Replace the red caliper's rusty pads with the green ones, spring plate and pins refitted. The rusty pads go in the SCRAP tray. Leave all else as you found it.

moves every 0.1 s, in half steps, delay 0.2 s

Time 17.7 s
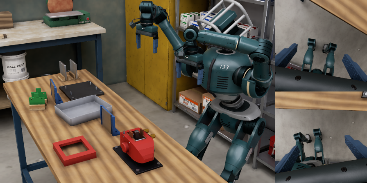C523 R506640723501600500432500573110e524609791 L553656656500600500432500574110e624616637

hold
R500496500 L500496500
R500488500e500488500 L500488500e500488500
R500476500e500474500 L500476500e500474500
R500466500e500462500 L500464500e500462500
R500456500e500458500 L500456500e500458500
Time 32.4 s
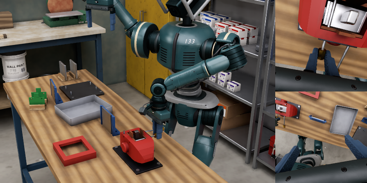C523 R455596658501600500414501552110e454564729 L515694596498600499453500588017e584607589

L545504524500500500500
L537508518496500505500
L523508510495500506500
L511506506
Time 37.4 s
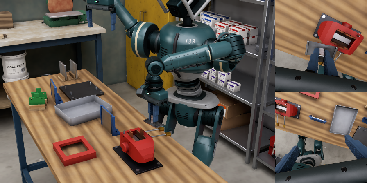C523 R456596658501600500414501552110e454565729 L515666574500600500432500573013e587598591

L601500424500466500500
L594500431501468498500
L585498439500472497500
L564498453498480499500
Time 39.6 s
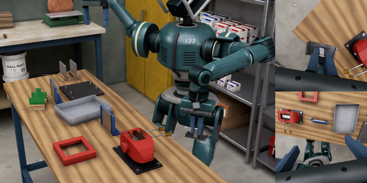C523 R448594667506599487428514568110e453569744 L546666551500600500411500545013e610601590

R474504541481528483500e492540560
R475508539480528480500e489548560
R476512535478528476500e489554557
R480516530479526471500e487560553
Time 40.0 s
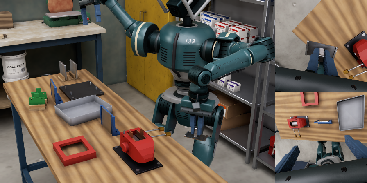C523 R443595675514595471446532578110e451578757 L546666551500600500411500545013e610601590

R486518522479524469500e483566545
R492520514480520467500e481572538
R498522506480516464500e478576529
R505522496481512463500e475580519
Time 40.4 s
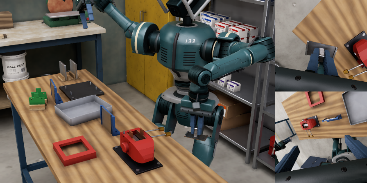C523 R439598680527584453471554579110e448592767 L546666551500600500411500545013e610600590

R513520487483508459500
R523518477486504459500e469574494
R532516469489500461500e465574480
R539516459491494466500e460574467
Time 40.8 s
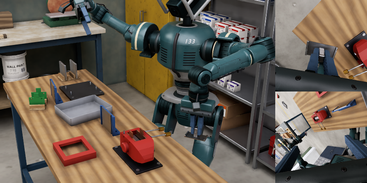C523 R441603678545566440495569572110e442609768 L546666552500600500411500545013e610601590

R541520446493488472500e457568447
R538534431497482485500e453564426
R526556419498478503500e454556409 Le500498500
R514574410497476520500e458542400
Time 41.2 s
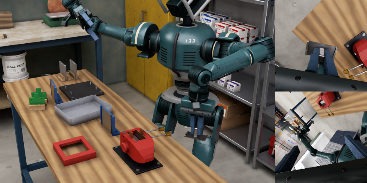C523 R450607668562551441507572569110e432624757 L546666552500600500411500545013e610600590

R505590405501476531500e466534393
R504602402506478535500e476532391 Le499494502
R509608403512480534500e484524392
R519606409520484530500e492512396
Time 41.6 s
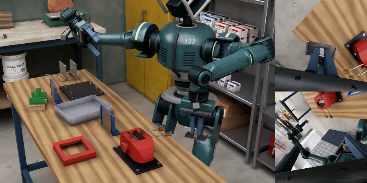C523 R454623649563561452483571568110e425632735 L546666551500600500411500545013e610600590

R529594419525490527500e498500400
R534580433527496523500e504490410
R533570447527500521500e508486420
R528564456526502522500e510476432
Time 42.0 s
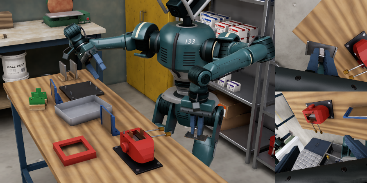C523 R459644630553579470461554574110e425633713 L546666551500600500411500545013e610600590

R525556464523502523500e513472434
R520550467521504526500e514472443
R515544474518504526500e515474448
R507538478515504527500e517472455
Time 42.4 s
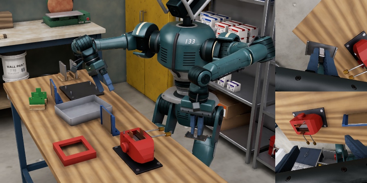C523 R465656622540590484454535582110e427629702 L546666551500600500411500545013e610600590

R502532481513504525500e517472458
R499528484510502523500e516478462
R497522488509502522500e515476471
R496520489507502520500e514478475
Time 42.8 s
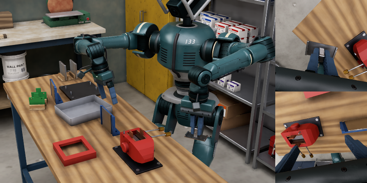C523 R466665616518598495452513587110e431622689 L546666551500600500411500545013e610600590

R494514491505504516500e513486477
R495508494503502512500e509486484
R495508496503502510500e507486490
R497504498502500507500e505492494
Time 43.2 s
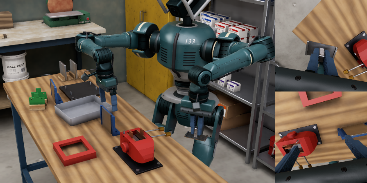C523 R465669614505600499453503588110e434618685 L546666551500600500411500545013e610600590

hold
R500500500499500502500
hold
hold
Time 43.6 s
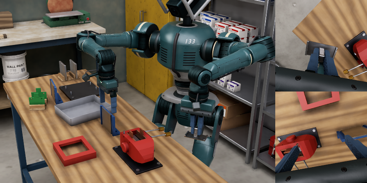C523 R465670614500600500452500588110e435617684 L546666551500600500411500545013e610600590

hold
R513500493500500500494
R528500483500500500482
R543498473
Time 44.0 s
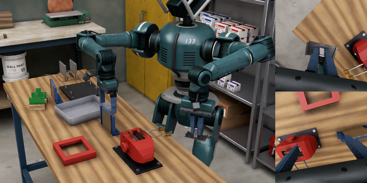C523 R465670614500600500453500588109e435617684 L546666551500600500411500545013e610600590

R551498466501500498483
R555498464
R557498465500500500484
R557498465
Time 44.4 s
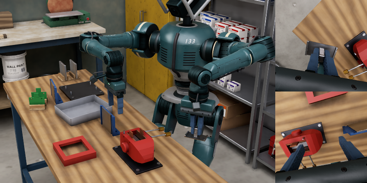C523 R476669607500600500453500588079e441617674 L546666551500600500411500545013e610600590

R557498465500500500485
R555498464
R555500464500500500486
R554504466
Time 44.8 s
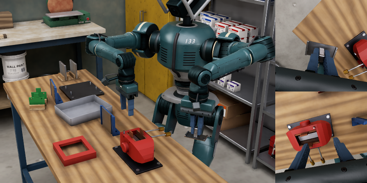C523 R488669599500600501453499588056e450617665 L546666551500600500411500545013e610600590

R550510471
R532520482
R512526491
R501518498
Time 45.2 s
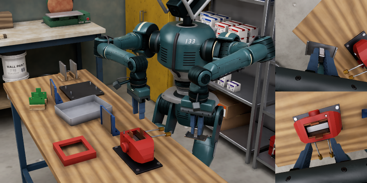C523 R498671594500600501453499588044e458618658 L546666551500600500411500545013e610600590

hold
hold
R500514500
R503530500500498500497
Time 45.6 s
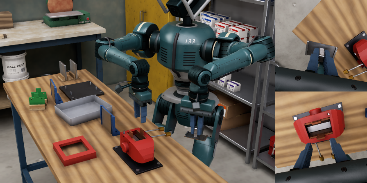C523 R498674593500600500453500588044e458619658 L546666551500600500411500545013e610600590

R506542499
R506546499500496500500
R503546500
R501540498
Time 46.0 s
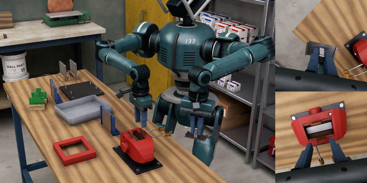C523 R499681593500600501451499587041e459623657 L546666551500600500411500545013e610600590

R500534500
R500528500
R502518501
hold
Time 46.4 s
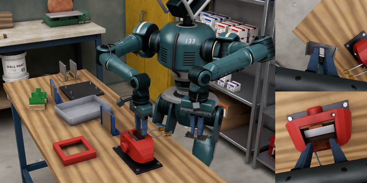C523 R499689593500600500451500587041e459627657 L546666551500600500411500545013e610600590

R500500500
R500498500500500500460
hold
hold
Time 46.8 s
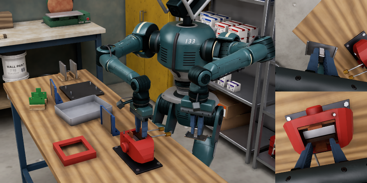C523 R499690593500600500451500587038e459627657 L546666551500600500411500545013e610600590

R500500500
hold
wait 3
R500482500
R500462500
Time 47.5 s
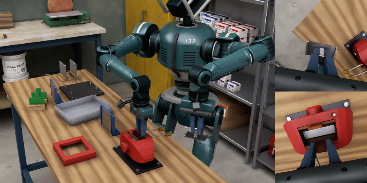C523 R499690593500600500451500587025e459627657 L546666551500600500411500545013e610600590

R500440500
R500428500
R500422500
R498422503
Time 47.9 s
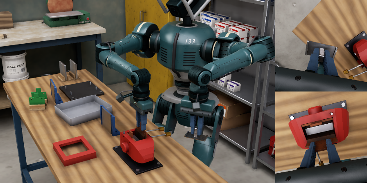C523 R499679593500600500451500587025e459622657 L546666551500600500411500545013e610600590

R489426521501500498500
R475434546501498496500
R457458576503498492500
R446482597506496489500e419496576
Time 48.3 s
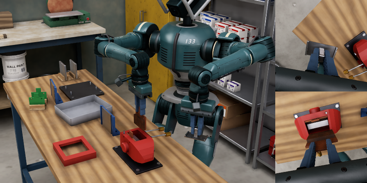C523 R497664598501600501451500587025e455615661 L546666551500600500411500545013e610600590

R440498608509496489500e417502592
R440500611507496490500
R440502611507496490500
R442500609507496488500
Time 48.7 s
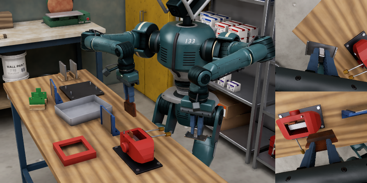C523 R484662619508600505448500586025e438615679 L546666551500600500411500545013e610600590

R440502611509496489500
R440502611507496490500
R440500611507496490500
R440500611509496489500
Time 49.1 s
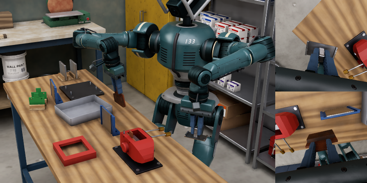C523 R471662642516598510446500584025e427619703 L546666551500600500411500545013e610600590

R440500611509496489500e492508622
R440502611507496490500
R440500611507496490500
R440500611509496489500
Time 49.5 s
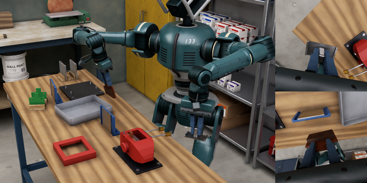C523 R458662666523596516444500583025e424621729 L546666551500600500411500545013e610600590

R440500611509496489500
R440502611507496490500
R444512603507498490500
R452526589507498490500
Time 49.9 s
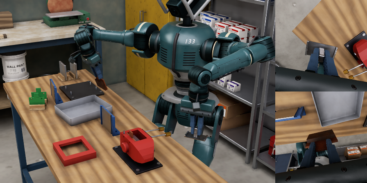C523 R446662688530593521442500581025e430624752 L546666551500600500411500545013e610600590

R464546566506498495500
R477560540504498498500
R488570519
R495574506
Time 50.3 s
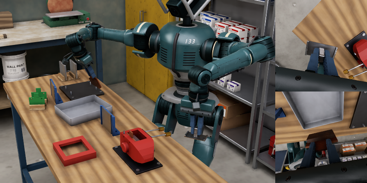C523 R438671703534591525441500580025e436625763 L546666552500600500411500545013e610600590

R499560502
R500542500
R500520500
R500506500
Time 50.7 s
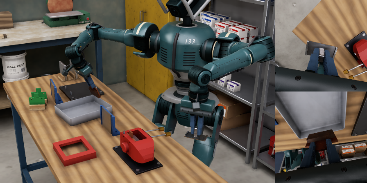C523 R437683704534591525440500580025e436626763 L546666551500600500411500545013e610600590

hold
R500498500501500498500
hold
hold
R503512500
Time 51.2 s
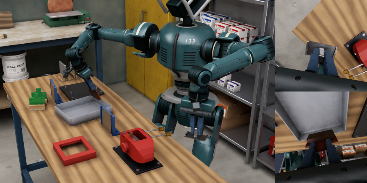C523 R437685704534591525441500580025e436626763 L546666551500600500411500545013e610600590

R504526501
R506536502
R506538502
R506540502
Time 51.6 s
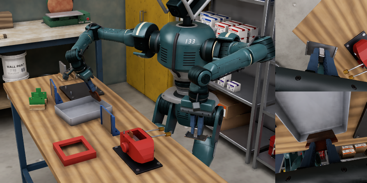C523 R438689704534590525441500580025e435626763 L546666551500600500411500545013e610600590

R507540500
R504536501501500498500
R504530501501500498519
R502516501
